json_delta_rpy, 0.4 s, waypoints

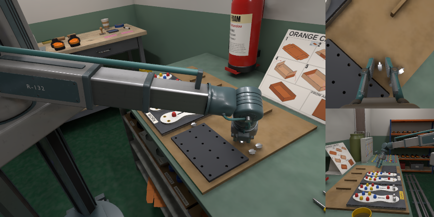R 670 361 32, -8 46 -88, 99 16 0, 29. Base. Camera 740 -208 525, -46 70 -54, 87 47 -12

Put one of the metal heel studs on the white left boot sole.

{"arm": {"position": {"x": 0.0, "y": 0.1, "z": 17.3}, "rotation": {"roll": 6.0, "pitch": 1.4, "yaw": 0.6}}, "base": {"forward": 0.1, "left": 0.0, "turn_left": 0.0}}
